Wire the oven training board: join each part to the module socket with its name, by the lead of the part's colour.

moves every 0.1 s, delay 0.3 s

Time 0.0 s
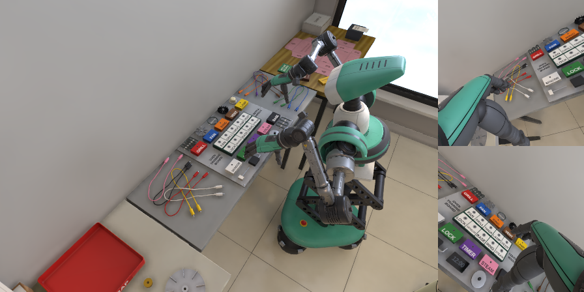C548 R569707507501600501409500542096t515488623i521606624m504606625r487607622l472604602e633672570 L545698412499600500590501457096t515512623i521394624m504394625r487393622l472396602e604717367

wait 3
R500501500e501496501 L500501500e507496497
Re502493501 Le511492496
R500500500e503490501 Le514489495
Re502490501 Le514489495
Re503487501 Le516487494
Re503486501 L500501500e518485494
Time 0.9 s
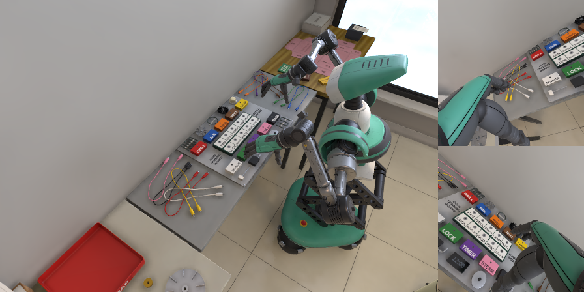C548 R569707507501600500409500542096t515488623i521606624m504606625r487607622l472604602e634671570 L545698412499600500590501457096t515512623i521394624m504394625r487393622l472396602e606716367

Re503485500 Le519484494
R500501500e503484500 Le518483494
Re503483499 Le519481494
Re503483499 Le518481494
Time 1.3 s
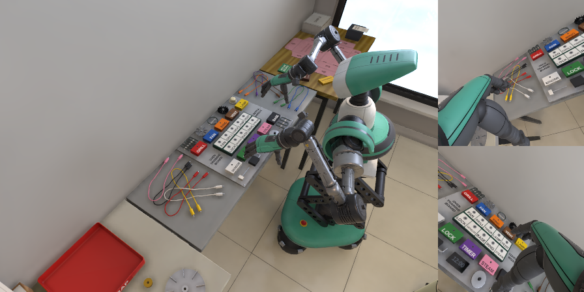C548 R569707507501600500409500542096t515488623i521606624m504606625r487607622l472604602e635664570 L545699412499600500590501457096t515512623i521394624m504394625r487393622l472396602e613709364

Re502484499 L501501500e516482495
Re502483499 Le516481495
Re502482498 Le516480495
R500500500e502482498 Le515480496
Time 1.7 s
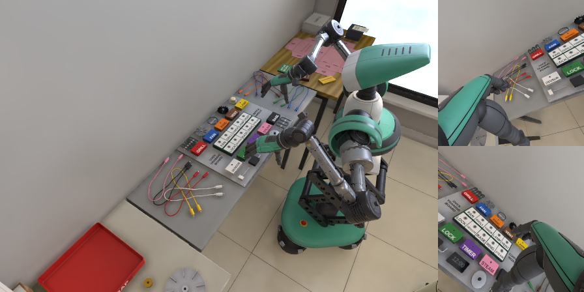C548 R569707507501600500409501543096t515488623i521606624m504606625r487607622l472604602e636658570 L545699412499600500590501457096t515512623i521394624m504394625r487393622l472396602e620702361

Re501483498 L501500499e513481496
Re501483498 Le513481496
Re501483497 Le511481497
Re500485497 Le510483497
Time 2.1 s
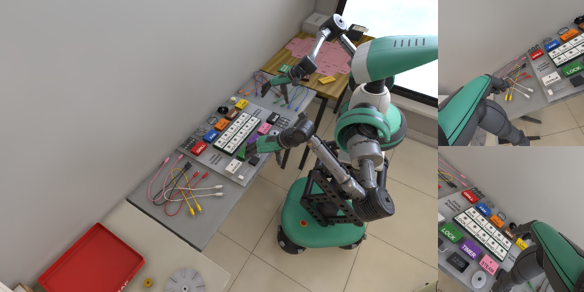C548 R569707507501600500409501542096t515488623i521606624m504606625r487607622l472604602e637650569 L545699412499600500590501457096t515512623i521394624m504394625r487393622l472396602e626694359

Re500485498 Le509484498
R500499500e500485497 L501499500e509483498
R500499500e500487497 Le507485498
Re499491498 L501499500e505489499
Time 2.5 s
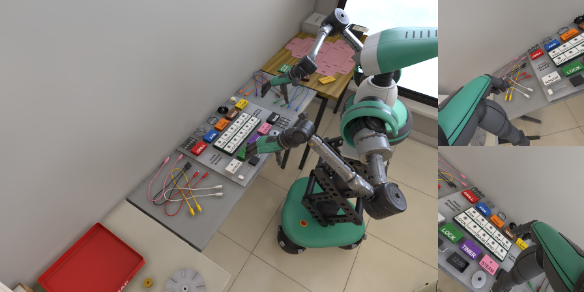C548 R569707507501600500409501542096t515488623i521606624m504606625r487607622l472604602e637644568 L545699412499600500590501457096t515512623i521394624m504394625r487393622l472396602e630687358

R500499500e499493499 Le503492499
Re500494500
hold
hold
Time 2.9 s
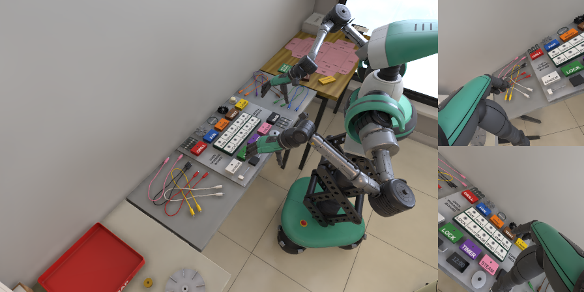C548 R570707507501600500409501542096t515488623i521606624m504606625r487607622l472604602e637640567 L545698412499600500590501457096t515512623i521394624m504394625r487393622l472396602e632681358

hold
hold
hold
hold
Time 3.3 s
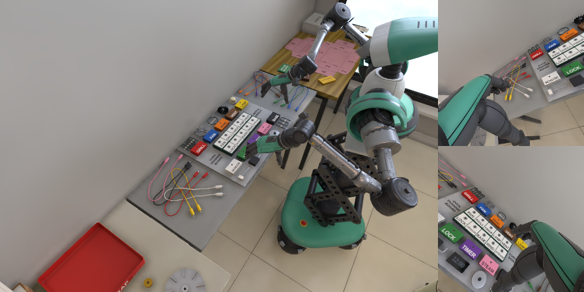C548 R569707507501600500409501542096t515488623i521606624m504606625r487607622l472604602e637639567 L545699412499600500590501457096t515512623i521394624m504394625r487393622l472396602e633681358

B503503498
B509511494
B518522489
B527533484
B534541479
B540547476
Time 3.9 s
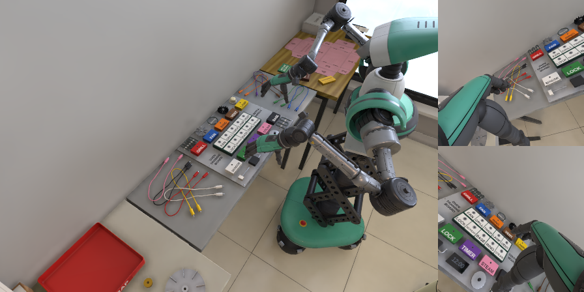C548 R568706507500600500410500543096t515488623i521606624m504606625r487607622l472604602e634639565 L543698412499600500590501456096t515512623i521394624m504394625r487393622l472396602e626681356

B543550474
B543551474
B541549474
B538545477
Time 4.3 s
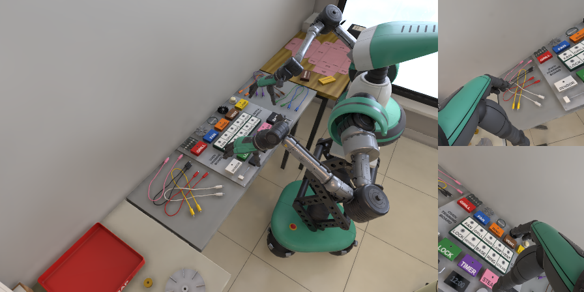C548 R549707503501600500413501549096t515488623i521606624m504606625r487607622l472604602e618639558 L518699410499600500587501451096t515512623i521394624m504394625r487393622l472396602e597681350

B533539480
B526531484
B518522489
B509511495
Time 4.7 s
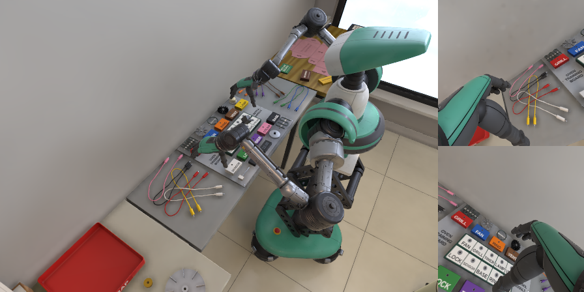C548 R527707502501600500416501554096t515488623i521606624m504606625r487607622l472604602e601639552 L490699411500600501584501445096t515512623i521394624m504394625r487393622l472396602e566681345

hold
hold
hold
hold
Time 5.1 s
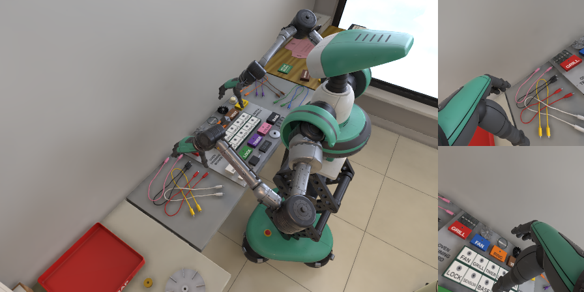C548 R518707501502600500418501557096t515488623i521606624m504606625r487607622l472604602e596639550 L478699412500600500582500443096t515512623i521394624m504394625r487393622l472396602e557681344

hold
hold
hold
hold
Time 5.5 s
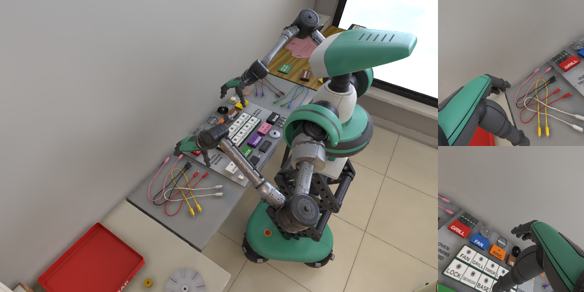C548 R520706502501600500418501557096t515488623i521606624m504606625r487607622l472604602e596639550 L480698412499600500582501443096t515512623i521394624m504394625r487393622l472396602e557681344

hold
Li499500500m500504500
Li498500500m500524497r500516501l500505502
Li496500500m501550480r500543492l502529507
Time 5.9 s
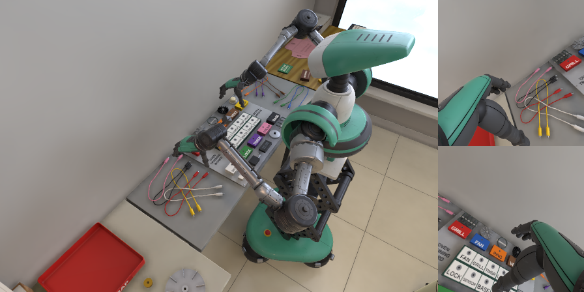C548 R519707502501600500418501557096t515488623i521606624m504606625r487607622l472604602e596639550 L480698412499600500582501443096t515512623i521394624m504394625r487393622l472396602e557681344

Li495500500m502553457r502561465l506557491
Lm502532458r503546448l507557463
Lm501511476r502519460l504530455
Lm500503492l500506469
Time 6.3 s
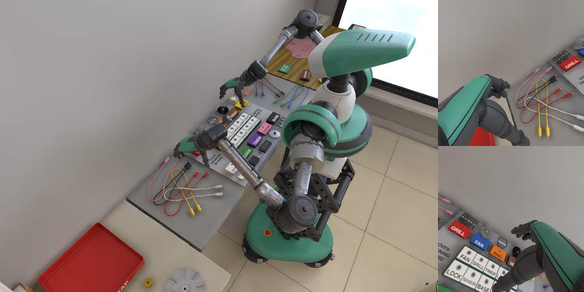C548 R519707502501600500418501557096t515488623i521606624m504606625r487607622l472604602e596639550 L480698412499600500582501443088t515512623i519395624m504424620r487415621l472407607e557681344

Lm500501495r500500496l500500491
Lr500500496l501499496
Ri499500500m500496500 Lr500499497l501500498
Ri497500500m500476497r500484501l500495502 Lr500500498
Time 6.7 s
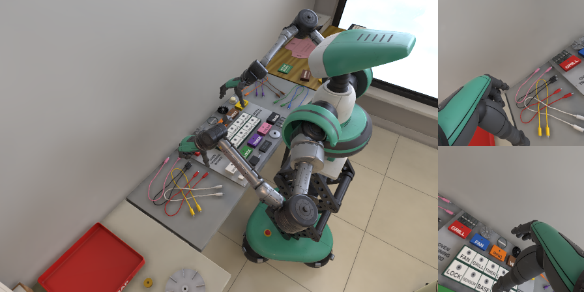C548 R519707502501600500418501557096t515488623i521606624m504606625r487607622l472604602e596639550 L480698412499600500582501443071t515512623i515396624m506457578r490460570l478461562e557681344

Ri496500500m501450480r500456492l502471507 Lr500500499l500500499
Ri496500500m502447456r502439465l506443491
Ri497500500m502468458r503455448l507443463
Rm501489476l504470455
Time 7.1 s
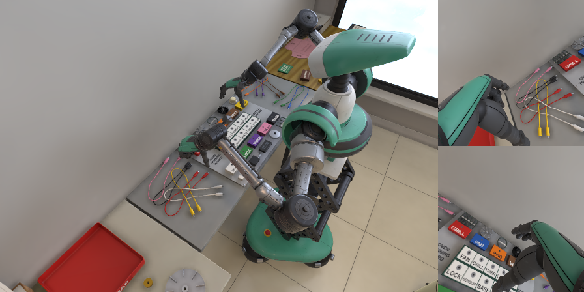C548 R519707502501600500418501557096t515488623i520606624m504597625r487602622l472603603e596639550 L480698412499600500582501443071t515512623i515396624m506457575r490460567l479461560e557681344

Rl500494469
Rm500499495l500500491
Rr500501496l501501496
R501501499499500500500
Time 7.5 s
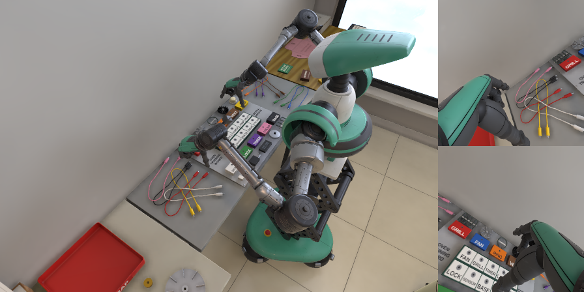C548 R519707502501600500418501557072t515488623i516605624m506544579r490540573l479538572e596639550 L480698412499600500582501443071t515512623i515396624m506457575r490460566l479461560e557681344

R502503494494501499500r500500498l501500498
R503506487487502499500r500500499l500500499
R505509479480504498500e501513510
R508509472472507497500e503516513
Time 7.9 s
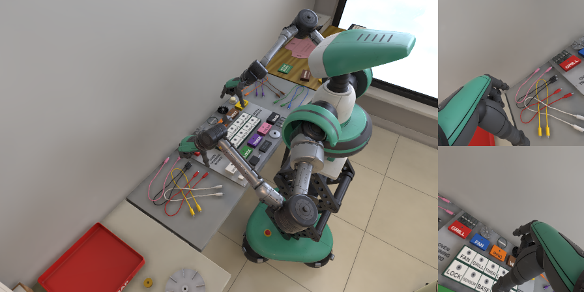C548 R520707501501600499418501557071t515488623i515604624m506543575r490540567l479539560e596640550 L480698412499600500582501443071t515512623i515396624m506457575r490460566l479461560e557681344

R510507465464510495500e505521517
R511502460457513493500e507529521
R511493458450517491500e510534523
R509482460444522488500e513539524
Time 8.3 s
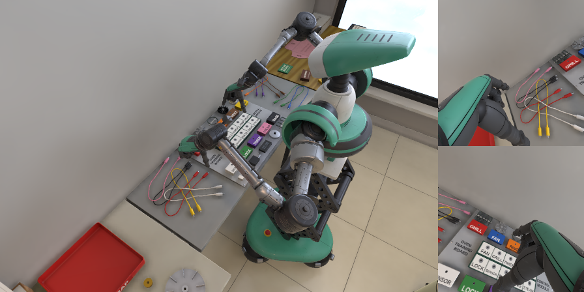C548 R521710493502597474421518559071t515488623i515604624m506543575r490540566l479539559e596644554 L480698412499600500582501443071t515512623i515396624m506457575r490460566l479461560e557681344

R505469466439526484500e518542525
R499458479435529480500e522543523
R492451497432532476500
R484448520429535472500
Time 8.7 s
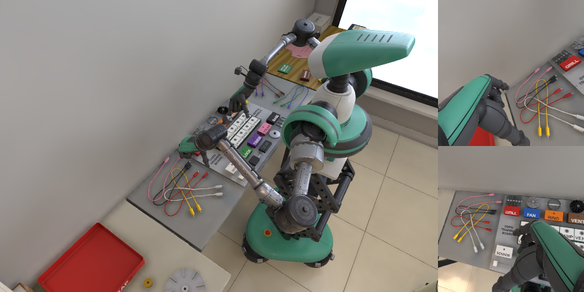C548 R525704472495551414443569544071t515488623i515604624m506543575r490540566l479539559e602660564 L480698412499600500582501443071t515512623i515396624m506457575r490460566l479461560e557681344

R479454544426536469500
R475464569425537467500
R476481591424538466500
R482502607423538466500
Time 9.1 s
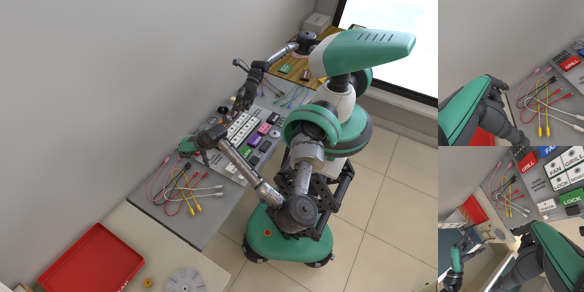C548 R519682472455471416479595478071t515488623i515604624m506543575r490540566l479539559e614678572 L480698412499600500582501443071t515512623i515396624m506457575r490460566l479461560e557680344

R493524616424539467500e553533503
R507545618426540470500e554525500
R522562613430542473500e553516498
R538574604434543476500
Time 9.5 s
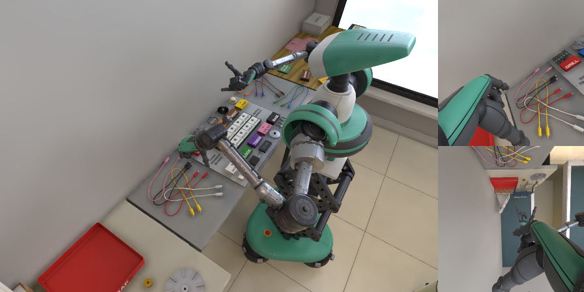C548 R510676513410456501480538410071t515488623i515604624m506543575r490540566l479539559e634692575 L480698412499600501582501443071t515512623i515396624m506457575r490460566l479461560e557680344

R553580591440545479500
R565579576447546482500
R573575560454546483500
R578567546461545485500e533489494
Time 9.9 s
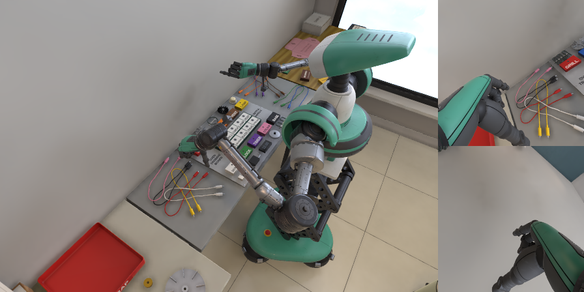C548 R521704559427524564432470433071t515488623i515604624m506543575r490540566l479539559e655696573 L480698412499600501582501443071t515512623i515396624m506457575r490460566l479461560e557681344

R579558533469543486500e528488494
R577547522475540487500e523486495
R571536515481536488500e518485496
R563528509486531489500
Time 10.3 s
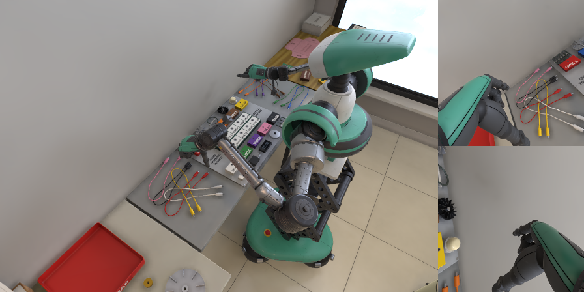C548 R548732579473572564406466499071t515488623i515604624m506543575r490540566l479539559e666692571 L480698412499600500582501443071t515512623i515396624m506457575r490460566l479461560e557681344

R553520505490526490500
R543513502493521491500
R531508500495515493500
R520504500497509496500
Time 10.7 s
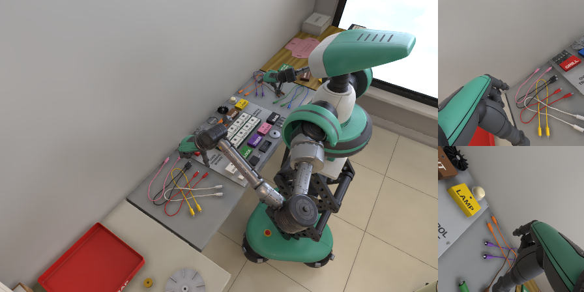C548 R582749585517590541417490556071t515488623i515604624m506543575r490540566l479539559e675684569 L480698412499600500582501443071t515512623i515396624m506457575r490460566l479461560e557681344

R509502500499504498500
hold
hold
hold
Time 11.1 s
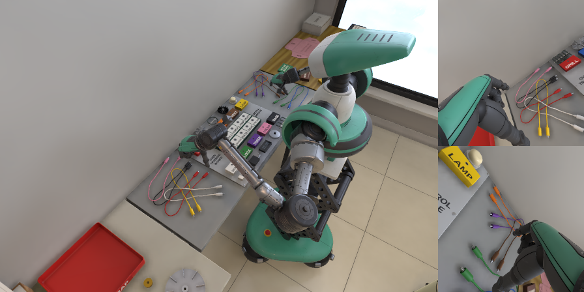C548 R594752584530590531429499570071t515488623i515604624m506543575r490540566l479539559e677681569 L480698412499600500582501443071t515512623i515396624m506457575r490460566l479461560e557681344

hold
R500500499500498500500t500501500i500499500 L500500500t500499500i500501500
R500500499499495501500t500506501i500494501 L500501500501501501500t500494501i500507501e502506500
R501500500499488501500t500511501i500489501 L501505499502502502500t500489501i500511500e505509500
R501500500499483502500t500514500i500492499 L502509499503503503500t500486500i500508499e510513499
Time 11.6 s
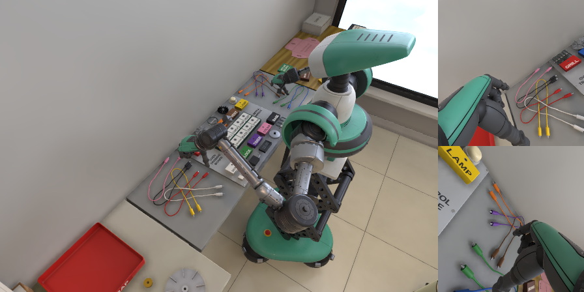C548 R594753584531590531429500570071t515488623i515604624m506543575r490540566l479539559e677682569 L480698412499600500582501443071t515512623i515397624m506457575r490460566l479461560e557681344

R501501499499480503500t500513495i500494498 L503516498504502503500t500487495i500505497e514516499
R501500500499480503500t500512489i500493490 L502521497504502503500t500488489i500507490e516521500
R501501500499479503500t500512484i500489483 L502529496502502503500t501488484i501512483e516524502
R500501500499479503500t501510488i501490485e503469494 L502534496501501503500t501490487i501510485e517528504
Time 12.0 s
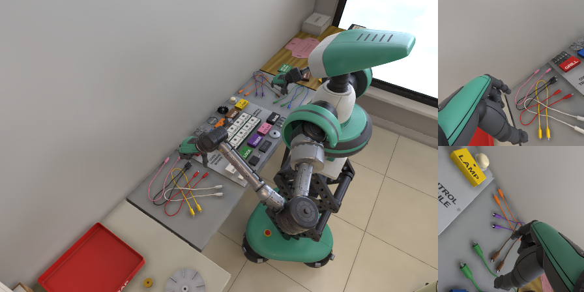C548 R594753584523591535418499557050t515502624i515590626m506543575r490540566l479539559e680671567 L480701412497600503580505441050t515498624i515410625m506457575r490460566l479461560e560685344

R500503500499480503500t501511493i501490492 L503539495501499502500t501489493i501509492e519530506
R500503500500480503500t500503499i499501500 L503541495500499502500t499499499i499499501m500500499e519533509
R500503500500480503500t500505498i500495498m500500498r500500499l500500499 L503541494499498502500t500495499i501504499m500500497r500500498l500500498e520534511
R500503500500479503500t500502499i501495499m500500499r499500500l500500501 L502540495498497503500t500498499i501504499m500500499r500500499l501500500e518526510
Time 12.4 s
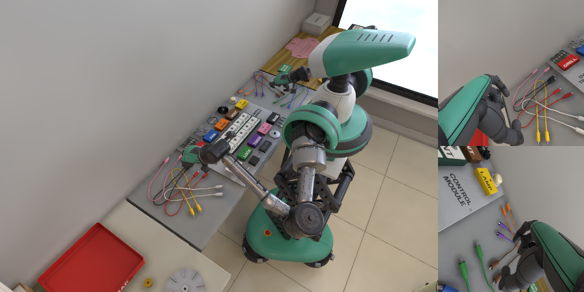C548 R593754584509592538405496531028t516517608i516577609m506543575r490540566l479539559e682660565 L481713410493600507579510439028t517483607i516423608m506457575r490460566l479461560e568696345

R500503501500479503500i501494499m500500501r499500500 L502538495496495502500i500502499m500500501l500500501e517515506
R500503501501480502500t500501500m500500501r500500501 L501537494495494502500t500502500i500501500r500500501l500500501e513506503
R499502500501480502500r501500500 L501534494494493502500t500497499i501505498m500500499r500499499l500500499
R499503500501480502500i500498500l500500499 L500534493492492502500t500499500i500501500m500500501r500500501l501500500
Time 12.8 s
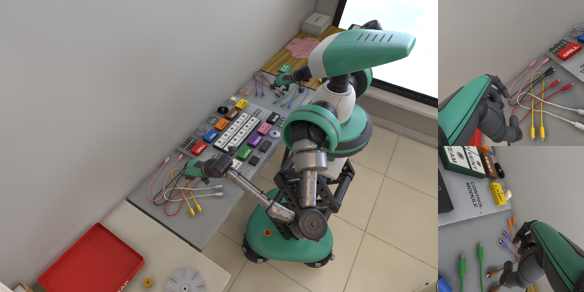C548 R593755584494592539400492503019t516523606i517571607m506543573r490540566l479539560e683656563 L481730408490599505581511442020t517478606i517428607m506457573r490460565l479461559e575707348

R499502501501480502500t501505499i501493498m500500497r500500497l500500497 L500531494491491502500t500497499i500504499m500500499r500500499
R500502501502480501500t501501500i500501500m500501500r499500500l501500500 L499529494490490501500t500501501i499498501m500500501r500500501l500500501
R500502500502480501500i500502500m500500501r500500501 L499525495489489501500t500501501
R500502500502480501500l500500501 L499523495488488502500
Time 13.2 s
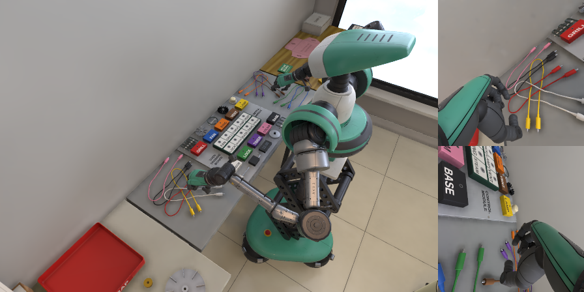C548 R592756585482591537403489478018t516524606i517569608m506543574r490540566l478539560e685657562 L481743406487599496585509449018t516477606i517431607m506457574r490460565l479461559e578708349

R500501501502480501500 L499524496487487502500
R500501501502480501500 L499527497487487501500
R499500501502479500500 L498530499487487501500e477508507
R499500501502479500500 L498531500487488501500
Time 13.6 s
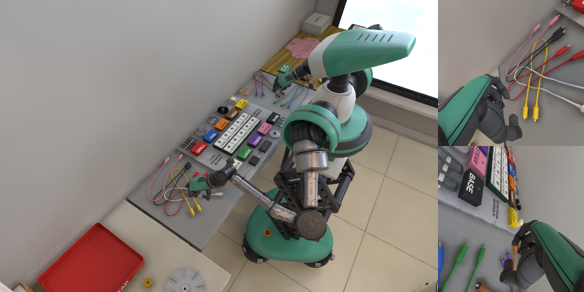C548 R591756584470589533413489452016t517525606i517569607m506544574r490540566l479539560e686661562 L481753403487597480592504461019t516477606i517429608m506457574r490460566l479461560e576710350

R500500501502480499500 L499526500491492501500
R500501500502480499500 L500518500495496501500
R500500500502480499500 L501510500
R500500500503480499500
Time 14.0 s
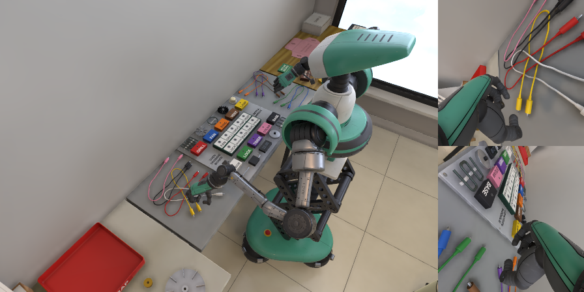C548 R591757585460588525433490426016t517525606i517569607m506543574r490540566l478539559e684666564 L480767402492591459598500480019t516477607i517429608m506457574r490460566l478461560e566715355

R500499501503480499500
R500500501502480499500
R500500501502480498500
R500502501502480498500
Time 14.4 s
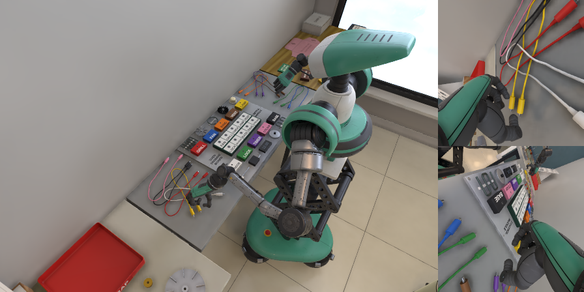C548 R591757584455588517454493412016t517525606i517569607m506543574r490540566l478539559e682670566 L480770402492590457598500482019t516477607i517429608m506457574r490460566l478461560e566716355

R499508500502480498500
R499515500502480498500
R499522500502481497500
R500526501502483498500
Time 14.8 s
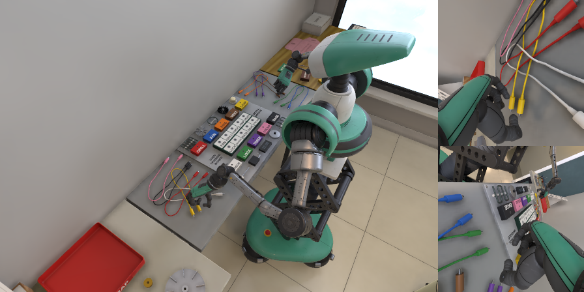C548 R591757584453588505484497401016t517525606i517569607m506543574r490540566l478539559e677679569 L480770402492590457598500482019t516477607i517429608m506457574r490460566l478461560e566716355

R500524501501488498500
R500519500501494499500
R500510500
hold
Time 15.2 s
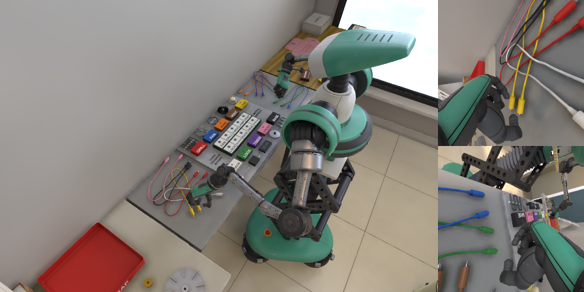C548 R591766584456589496509500400016t517525606i517569607m506543574r490540566l478539559e669690571 L480770402492590457598500482019t516477607i517429608m506457574r490460566l478461560e566716355

hold
R500500500
hold
R500503499 L498500496501497500500t500499500i500501500
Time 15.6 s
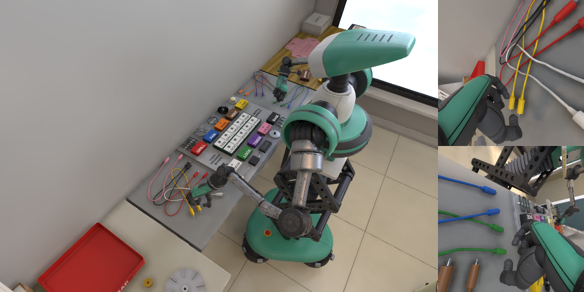C548 R591770584456590495512500401016t517525606i517569607m506543574r490540566l478539559e668692571 L480770402492590457598500482019t516477607i517429608m506457574r490460566l478461560e566716355

R499508498500499500500 L496501489503490500500t501496499i501504499m500500499r500500499l500500499
R499513498500498500500 L494502484504485500500t500498500i500502500m500499500r500500499l501500500
R499517498 L494502482504483500500t500498499i500502499m500500499
R499516499 L494502482504483500500t501494498i501505498m500500497r500500498l500499498
R500512500 L494502482504483501500t500501500i500501500m500500501r500500501l500499500
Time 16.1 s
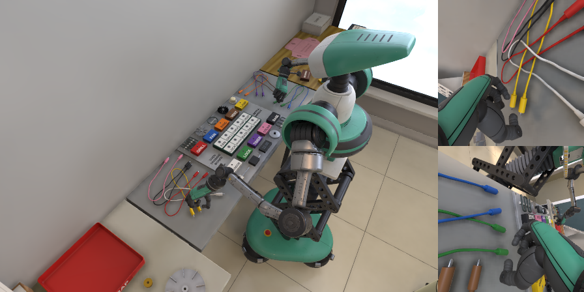C548 R590772584456590495513500401016t517525606i517569607m506543574r490540566l478539559e668692571 L479771399496591459600500490016t517475606i517431607m506457574r490460566l478461559e566717356

R500507500 L494505483503486501500t500498500i500504500m500500499r500500499l500500499
L495512485501493500500t500502501i500498501m500500502r500500501l500501501e499502502
L496514491t500501501i500498501e498500500
Ri500501501 L496511501e495501502
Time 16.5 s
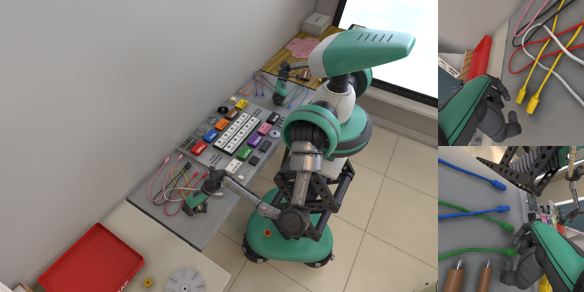C548 R590778584456590494514500401016t517525606i517569607m506543574r490540566l478539559e665696570 L477772392505593465599500516012t517473606i518434607m506456573r490460565l479460559e567722360

L494506510
L493502515
Ri499502501 L493501516
L493500516
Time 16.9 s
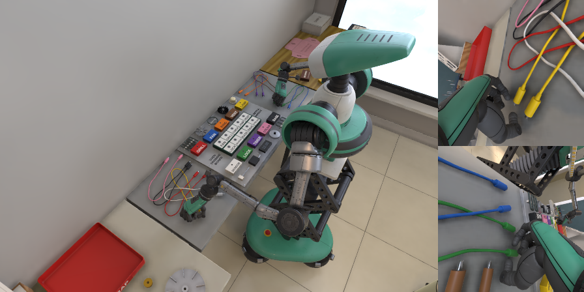C548 R590778583456590494514500401016t517525606i517569607m506543574r490540566l478539559e665696570 L475777391506593465599500517014t517473606i518432608m506457574r490460566l478461559e565722361

Ri499502502 L494501512
L497503506
L500504502
hold
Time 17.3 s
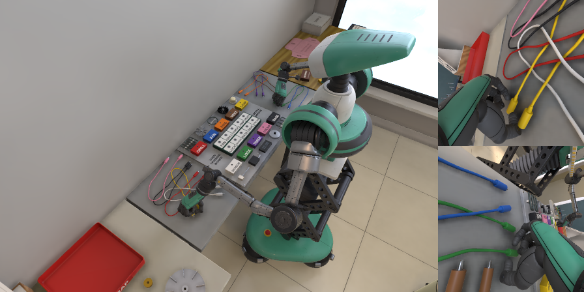C548 R590778584456590494514500401017t517525606i517569607m506543574r490540566l478539559e665696570 L472777397506593465599500517014t517474606i518432608m506457574r490460566l478461559e561724365

Lt502501500
hold
Lt503501500
hold
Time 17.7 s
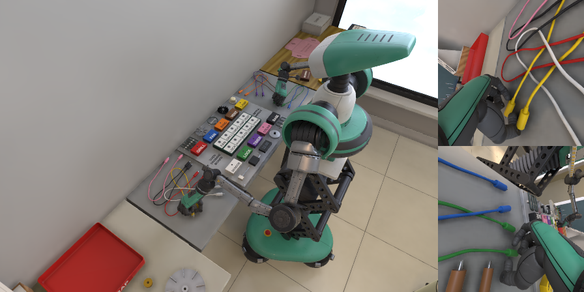C548 R590778584456590494514500401016t517525606i517569608m506543574r490540566l478539559e665696570 L472778398506593465599500517014t515473606i518432608m506457574r490460566l478461559e561725365

Rt500501500i500500501 Lt503500500i500501500
Ri500499500 L500501501t501495500i500505500
R499500501t500504499i501496499m500500499r500500499l501500499 Lt500495500
Rt500507498i501494498m500500497r500500497l501500497 L501500501i501505500
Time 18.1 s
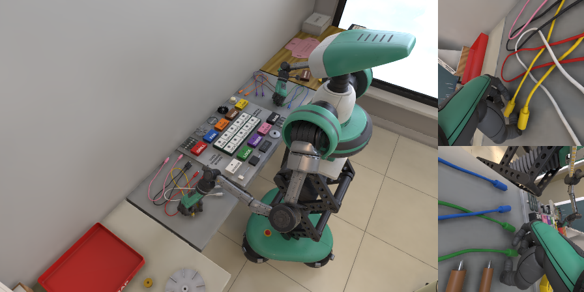C548 R590778584456590494514500401016t517525606i517569608m506543574r490540566l478539559e665696570 L472778398506593465599500517015t518474606i517432607m506457574r490460566l478461559e561725365

Rt501510497i502491496m500500497 Lt500498500
Rt501509497i501491497m500500497r500500497l501500497 Lt500498500
Rt501507498m500500497r500500497 Lt500498500
Ri501494499m500500497r500500497l500500498 Lt501500499i500502499
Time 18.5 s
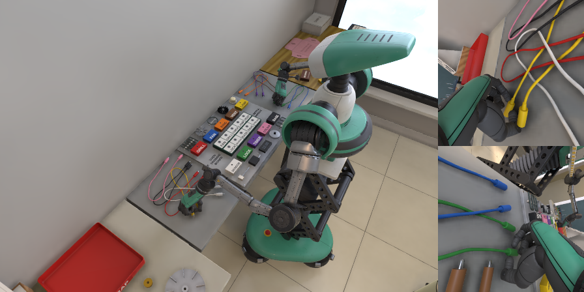C548 R590778584456590494514500401006t518532604i518562605m506543572r490540564l479539557e665696570 L472778398506593465599500517007t517470606i518438607m506457574r490460566l478461559e561725365

Rt500507498i501493498m500500497r500500497l500500498 Lt501496498i500506498m500500497r500500498l501499498
Rt500508497i501492497m500500497r500500497l500500498 Lt501494497i501508497r500500497
Rt501509497i502491496m500500497l500501498 Lt501496499i501504499m500500497r500500497l501499497
Ri502490496m500500497r499501498l500501498 Lm500500497r500500497
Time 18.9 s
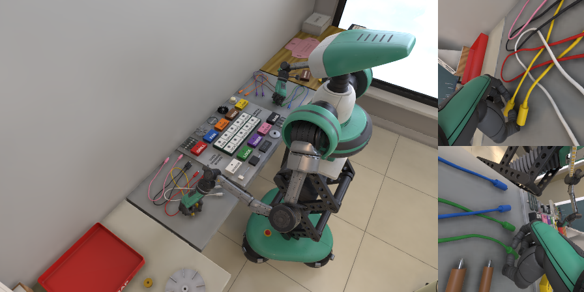C548 R590778584456590494514500401002t518535604i518560606m506543568r491540560l479539554e665696570 L473778398506593465599500517005t517468606i518440607m506457573r490460565l479461559e561725365

Lt501496499i500503500m500500497r500500497l500500498
R500499500m500501498r500501499l500501499 L499497500i500504499m500500497r500500497l500500498
R500496500 L499494501t501496498i501505498m500500497r500500497l500500498
R500495500m500501499r500501499l500501499 L499494501
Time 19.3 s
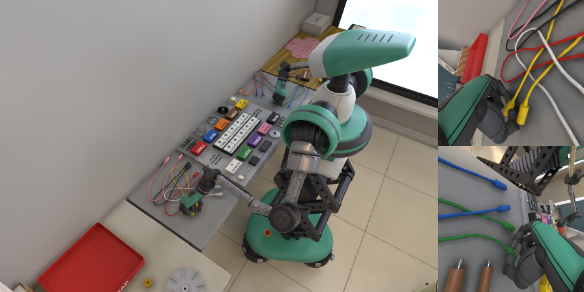C548 R590778584456590494514500401001t518535605i519560607m506543564r490540558l479540552e665696570 L473778398506593465599500517002t517467606i519442607m506457569r490460561l479460556e561725365

Rt501510495i502489494 L500497500m500500497r500499497l500499498
hold
Rr499501499
Lm500499498r499499499l500499499
